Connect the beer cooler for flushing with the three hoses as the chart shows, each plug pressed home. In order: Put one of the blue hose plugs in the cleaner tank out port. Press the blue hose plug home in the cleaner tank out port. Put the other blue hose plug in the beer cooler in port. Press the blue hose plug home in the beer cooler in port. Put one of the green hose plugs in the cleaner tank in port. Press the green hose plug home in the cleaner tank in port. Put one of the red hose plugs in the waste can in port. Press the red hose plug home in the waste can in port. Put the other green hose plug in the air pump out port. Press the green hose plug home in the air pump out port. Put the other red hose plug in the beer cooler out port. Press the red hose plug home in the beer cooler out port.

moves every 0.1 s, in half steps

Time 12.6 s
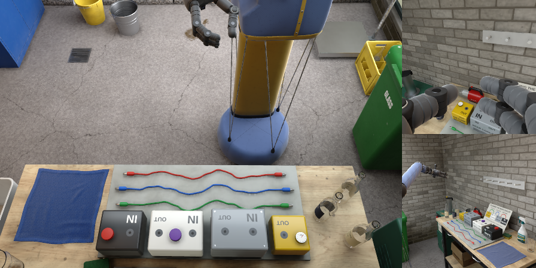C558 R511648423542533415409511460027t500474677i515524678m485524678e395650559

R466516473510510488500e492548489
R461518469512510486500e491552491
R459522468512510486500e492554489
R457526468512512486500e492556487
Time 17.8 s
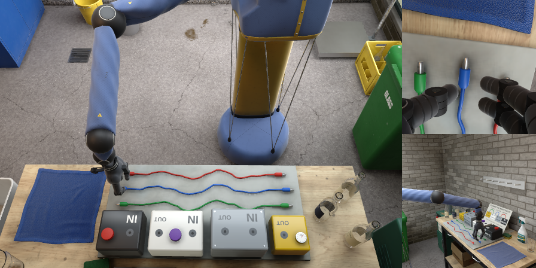C558 R411804382501600502496498600027t500474677i515524678m485524678e417678483

R497494505
R501496504500500502500
hold
hold
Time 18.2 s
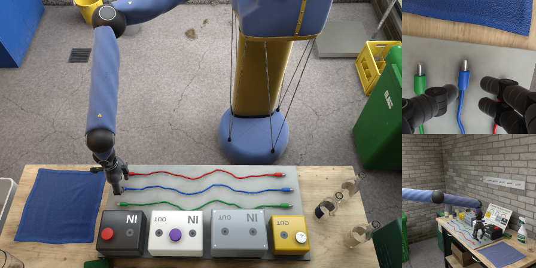C558 R411804382500600503496497600027t500474677i515524678m485524678e417678483

hold
R502498500500502500500
R502502498500504500500
R501506496500504500500
R501506496500504500500
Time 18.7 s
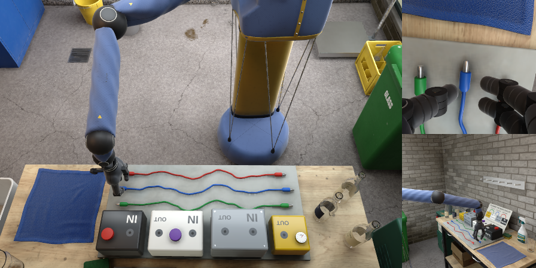C558 R410805381500600503498497600027t500474677i515524678m485524678e418679481

R501504496498504500500
R501504496498504500500
R500504500
R502506502
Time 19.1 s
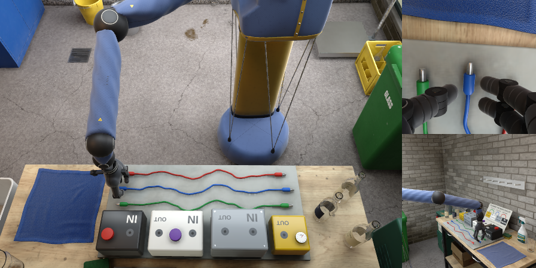C558 R410807380500600502501498600027t500474677i515524678m485524678e419680480

R503508504
R500508502
R500506502
R502506502
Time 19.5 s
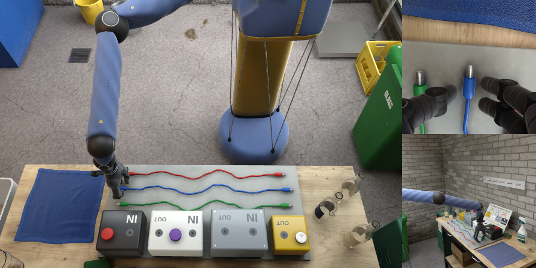C558 R410810380500600502501498600027t500474677i515524678m485524678e419682480

R503504504
R503502504
R503500504
R504502501
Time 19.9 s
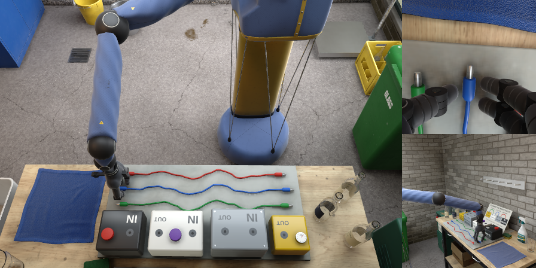C558 R410811380500600502501498600027t500474677i515524678m485524678e419682480

R504502501
R505502503
R505502503
R503496504
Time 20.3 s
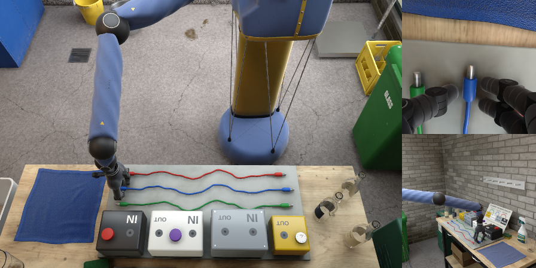C558 R410812380500600502501498600027t500474676i515524678m485524678e419683479

hold
hold
R502496502
hold
hold
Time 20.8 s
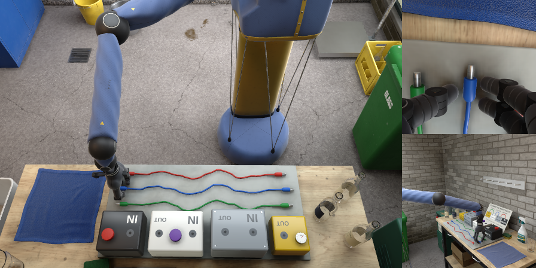C558 R410812380500600502501498600027t500474677i515524678m485524678e419683479

hold
R503498504t500504500i500497500m500497500
Rt500505500i500496500m500496500
Ri500496500m500496500
Rt500505500i500496500m500496500
Rt500505500i500496500m500496500
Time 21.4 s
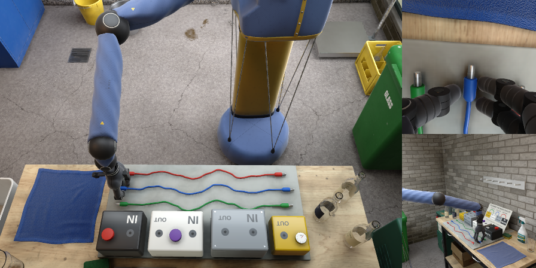C558 R410812380500600502501498600020t500478677i515520678m485520678e419683479

Rt500506499i500496500m500496500
Rt500506499i500496500m500496500
Rt500501499i500501500m500496500
Ri500501500m500496500
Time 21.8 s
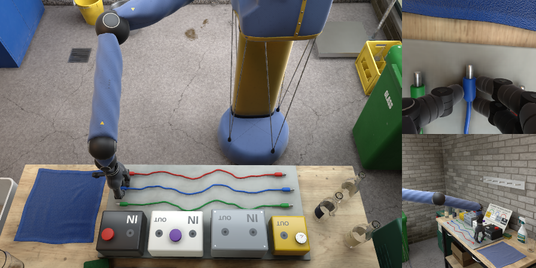C558 R410812380500600502501498600013t500482677i515518678m485516678e419683480

Rm500496500
Rt500504499i500496499m500498499
Rt500513495i500489496m500492496
Rt500522490i500483493m500486493
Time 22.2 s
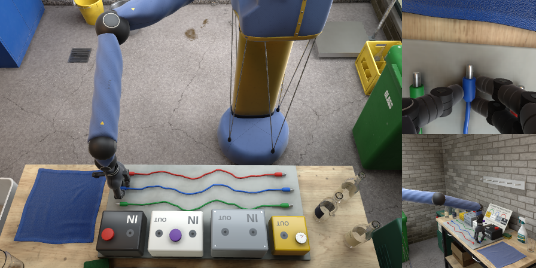C558 R410812380500600502501498600011t500482676i515517678m485514678e419683479

Rt500523489i500482492m500483492
Ri500483493
R502490502
R502484502
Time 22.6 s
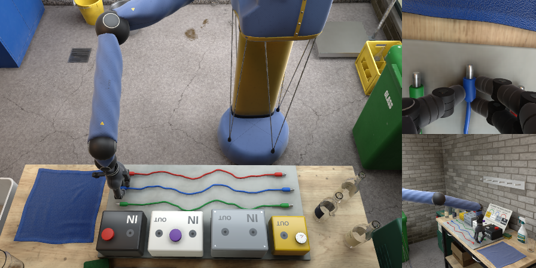C558 R410812380500600502501498600009t500484675i515516677m485513677e419683479

R503478504
R503478504
R502484502
hold
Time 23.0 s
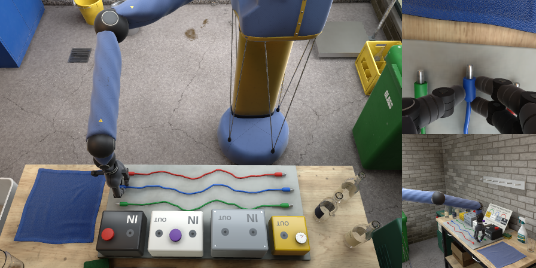C558 R410808380500600502501498600009t500484675i515516677m485513677e419681480

hold
R503496504
R503492504t500525488i500480491m500480491
R505470503498504500500t500529484i500476489m500477489
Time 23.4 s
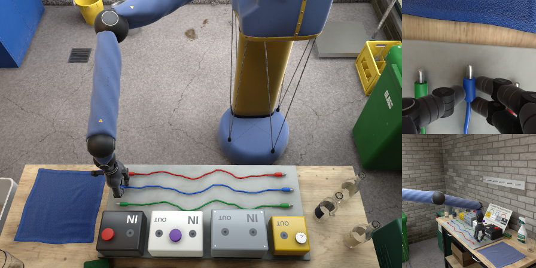C558 R410808380500600502501498600008t500484675i515516677m485513677e419681480

R510448502494512501500t500530484i500475489m500476489
R518436497490522498500
R525436492485528496500m500476488
R532442485483532494500
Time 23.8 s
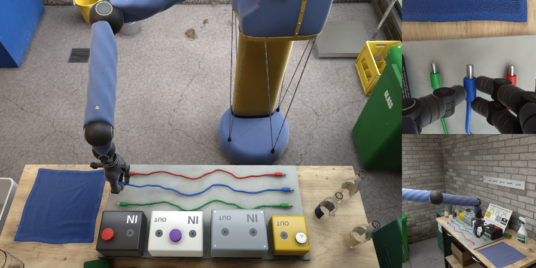C558 R413796378501600495515505599008t500485675i515517678m485514678e413677488

R537448478481534495500
R542452472481532493500
R544456471482532490500
R546460469482532490500
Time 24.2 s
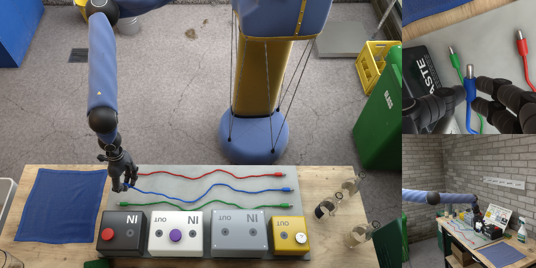C558 R422786372503598480540517590008t500485675i515517678m485514678e409677495

R546464467482532490500e495502509
R547466463482532488500e501502504
R549468460482530487500e498504500
R549472460482530485500e498510498
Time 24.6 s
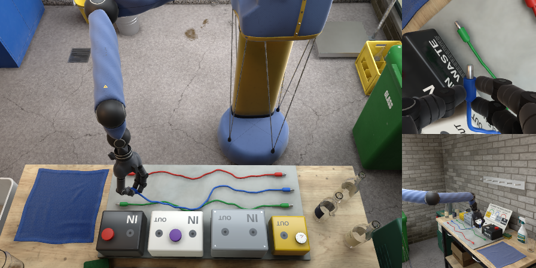C558 R432779363504594467562523575008t500485675i515517678m485514678e408676497

R547478461484530484500
R544480459484530484500
R544482455482530485500
R546486453481528483500
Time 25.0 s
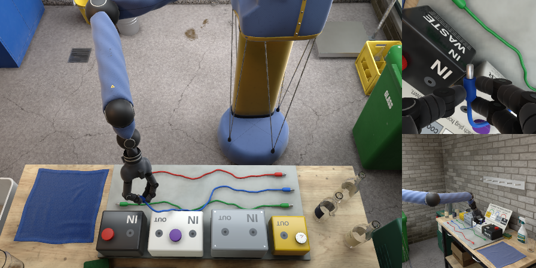C558 R441776353505589455580523555008t500485675i515516678m485514678e409679496

R545486451481528481500
R541490449483528480500
R537494450483526480500
R535498448481526479500
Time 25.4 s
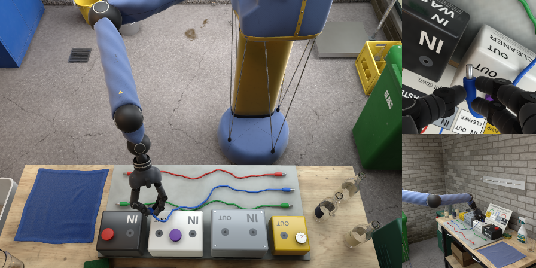C558 R450774341507582443592516535008t500485675i515516678m485514678e411683493

R533500447480526477500e513526480
R530502445482524476500
R524508446485522478500
R517510453488514486500
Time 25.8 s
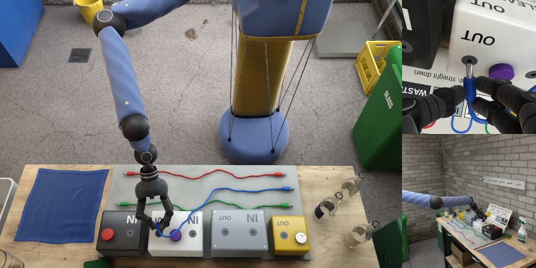C558 R456775330509574434598504518008t500485675i515516678m485514678e414689488

R511508464493506493500
R505500481
R504498497
hold
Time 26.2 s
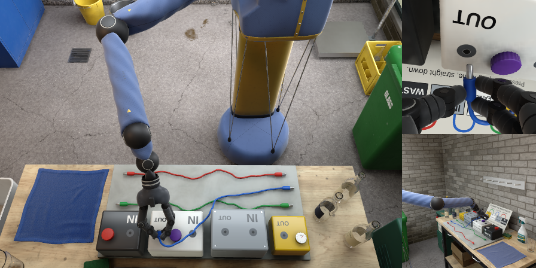C558 R458777323510571430599499513008t500485675i515516678m485514678e416691485

R503496504498502500500
hold
hold
R501498506486502498500
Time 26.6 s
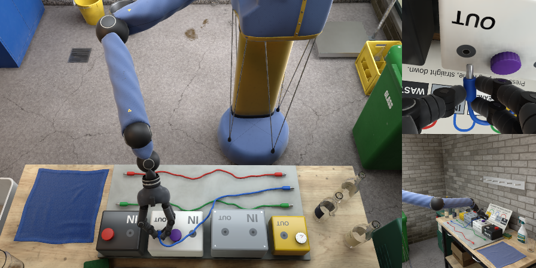C558 R458777323509571430599500512008t500485675i515516678m485514678e416691486

R498500510473502496500
R494502515467504495500
R496502515465504495500
R498506514465504495500
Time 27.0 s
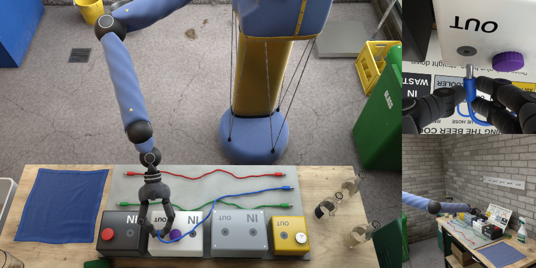C558 R457778324509556418599499510008t500485675i515516678m485514678e411697495

R498506512465504493500e492534527
R498506512465502493500
R496506513463502493500
R496508515463504493500
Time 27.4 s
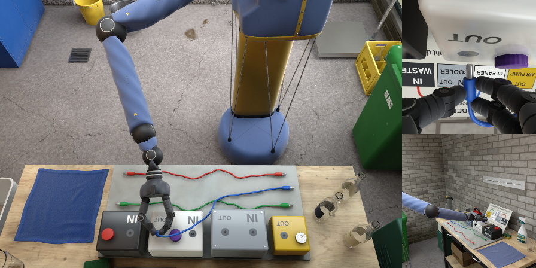C558 R456779326509531405600496508008t500485675i515516678m485514678e409705501

R496510515463504493500
R498510514465502495500
R500510514467502495500
R501510510477502495500
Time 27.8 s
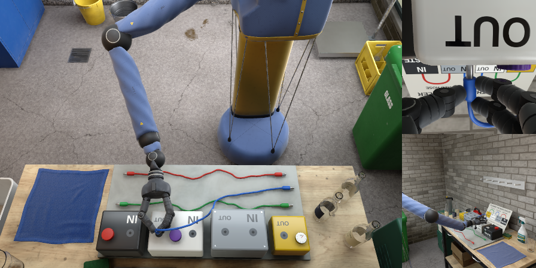C558 R455781328509510401599494508008t500485675i515516678m485514678e412716501

R503510506
R503508504
R503508504
R502508502
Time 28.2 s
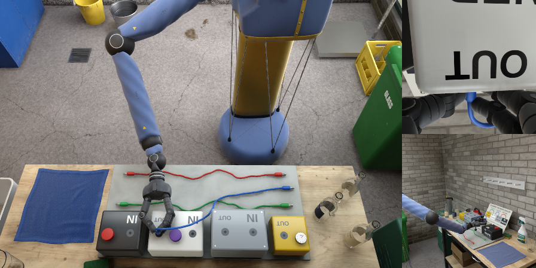C558 R455784329508503400599493508007t500486675i515516678m485513677e414719500

R502508502
R502512502
R502514502
hold
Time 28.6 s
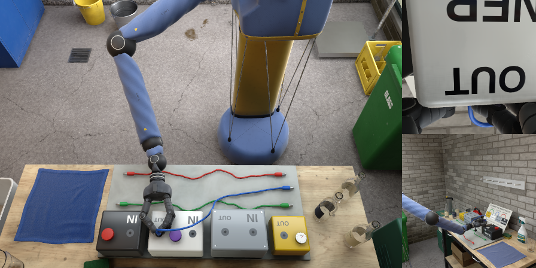C558 R455786329508502400599493508007t500486675i515516678m485514677e415721499

hold
R504498501t500525487i500477490m500478490
R506492501t500513494i500488495m500489495e501494494
R506490501t500497500i500501499m500503499
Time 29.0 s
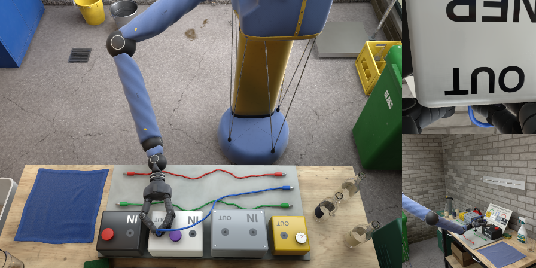C558 R455786329508503400599493508007t500486675i515516678m485514678e415720499

Rt500492502i500505501m500508501
Rt500491502i500506501m500509501
R504492499502500502500t500492502i500505501m500507501
R502492500515500504500t500497501i500502500m500502500
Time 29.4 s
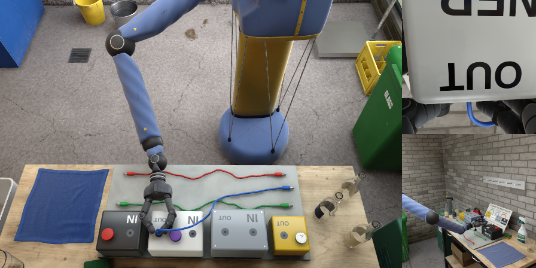C558 R456785329508503400599493508023t500477677i515521678m485522678e414719499

R500490502527500506500
R501486504534498509500t500501500
R503486504534496511500
R500486502534496513500
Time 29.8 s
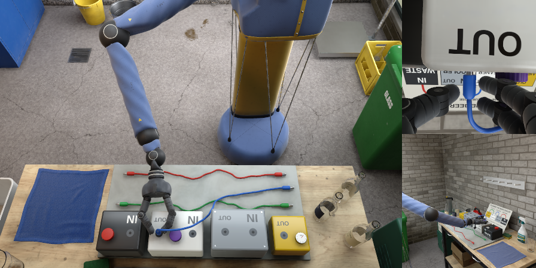C558 R455784329508525403600498507023t500476677i515522678m485522678e410709502

R502488500534496513500
R500488500535496515500
R502488502535494515500e504460475
R502486500533492515500e508460471
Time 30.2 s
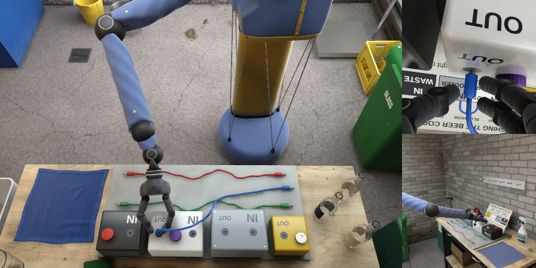C558 R455783329507548413599507511023t500476677i515522678m485522678e409700500

R500488500533490515500e515466461
R500488500533490515500e520468455
R502486498533490515500
R502488498531488516500
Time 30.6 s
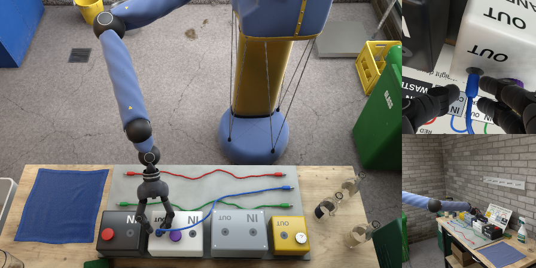C558 R455782329506567426597514521023t500476677i515522678m485522678e412692492

R502490498531486516500
R502490498531486516500
R503490495531484516500
R503490495531484516500
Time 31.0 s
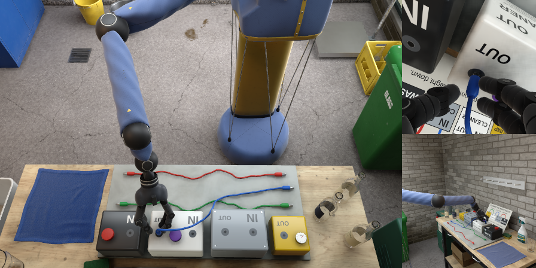C558 R454781329505582443591519536023t500476677i515522678m485522678e419686480

R504490497528484514500
R504492499517490508500
hold
hold
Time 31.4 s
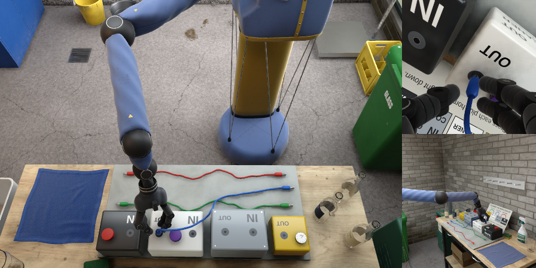C558 R454780328504589455587519545023t500476677i515522678m485522678e425682472

hold
Rt500506500i500495500m500495500
hold
Rt500506500i500495500m500495500
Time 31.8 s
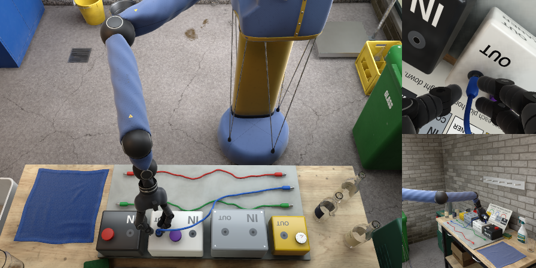C558 R454780328504589455587519545016t500480677i515519678m485519678e425682472

Rt500506500i500495500m500495500
Rt500506500i500495500m500495500
Rt500506500i500495500m500495500
Rt500506500i500494500m500495500
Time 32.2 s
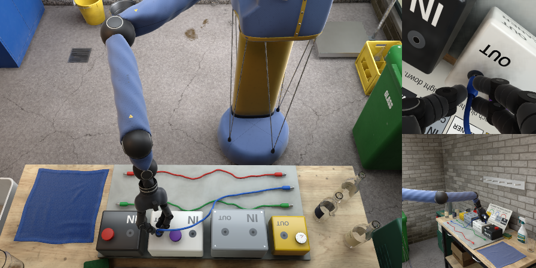C558 R454780328504589455587519545004t500487677i515513678m485514678e425682472

Rt500506500i500494500m500499500
Rt500501499i500494499
Ri500494500
Ri500495500m500499499
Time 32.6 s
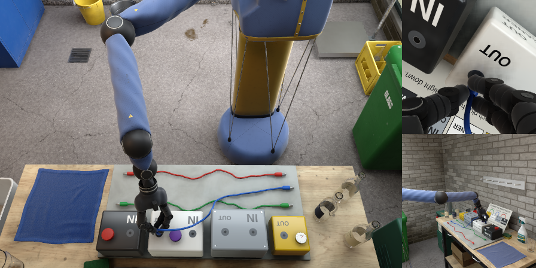C558 R454780328504589455587519545000t500489677i515507678m485514679e425682472

Rt500508497i500497499m500494498
R502500502i500499498
R502506502
R503512504
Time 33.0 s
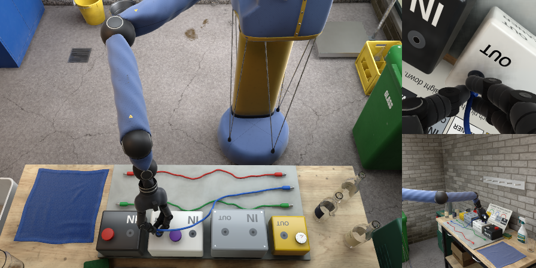C558 R454781328504589454587519545000t500490677i515505677m485514678e425682472

R503518504
R502524502
R502528502
R503532504m500495499
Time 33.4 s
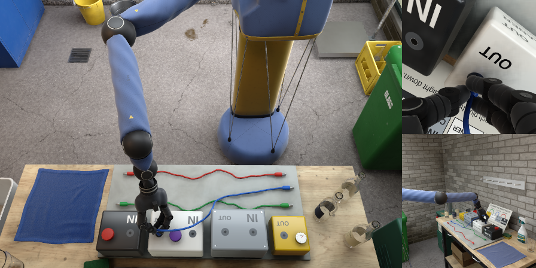C558 R454783328504589454587519545000t500490676i515505677m485513678e425684472

R502530502
R502534502
hold
hold
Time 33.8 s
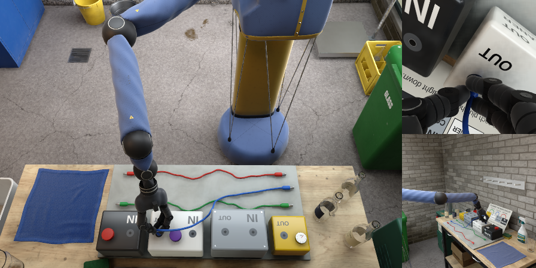C558 R454783328504588453587520544000t500490676i515505677m485513677e425685472

R502518502m500496499
R503506504t500501500i500504501m500499500
R504498501t500491500i500513501m500506500
R505492503t500485500i500518501m500510500e507492491
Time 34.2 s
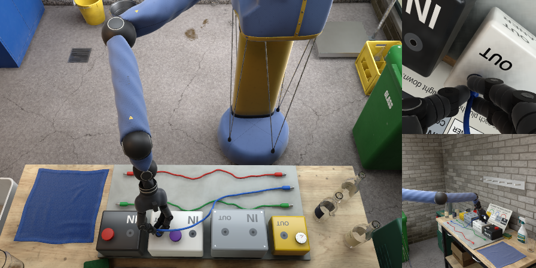C558 R454783328504589454587519545000t500489676i515508677m485514677e425684472

R505490507t500484501i500517501m500511501
R504486514m500509501
R502488524t500496500i500505500m500503500
R499488533i500501500
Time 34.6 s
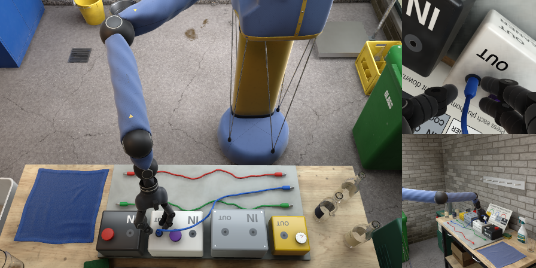C558 R454781330504589455587519545029t500474677i515525678m485525678e424682474

R499488545
R498484557502502500500
R501480573505512493500
R508478584506524487500
